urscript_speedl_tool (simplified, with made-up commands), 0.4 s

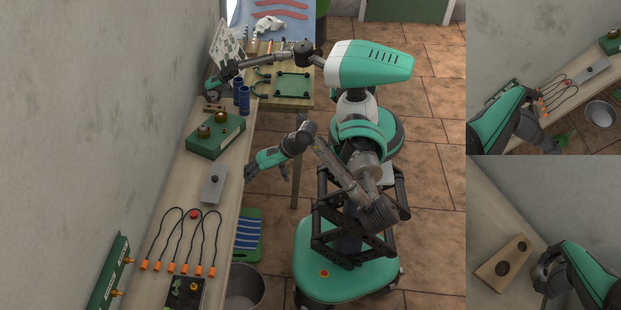R -124 1292 1888, 2 98 21, -100 1 9, 31, tips 15 22 125, 23 67 125, 6 68 125, -10 40 60, -21 40 54. L 87 981 1005, 0 100 0, 99 0 -15, 96, tips 15 12 123, 21 -106 124, 4 -106 125, -13 -107 122, -28 -104 102. Base. Camera 1316, -1 66 75, 100 2 0

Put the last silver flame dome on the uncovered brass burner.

right: speedl(in_tool([0.001, -0.005, -0.066, 0.00, 0.00, 0.00]), a=5)
right: rq_move(213)
right: set_thumb([0.000, 0.000, 0.000])
right: set_index([0.000, 0.000, 0.000])
right: set_middle([0.000, 0.000, 0.000])
right: set_ring([0.000, 0.002, -0.003])
right: set_little([-0.001, 0.004, -0.006])
left: speedl(in_tool([0.000, 0.000, 0.000, 0.00, 0.00, 0.00]), a=5)
left: rq_move(0)
left: set_thumb([0.000, 0.000, 0.000])
left: set_index([0.000, 0.000, 0.000])
left: set_middle([0.000, 0.000, 0.000])
left: set_ring([0.000, 0.000, 0.000])
left: set_little([0.000, 0.000, 0.000])
set_base([0.000, 0.000, 0.000])
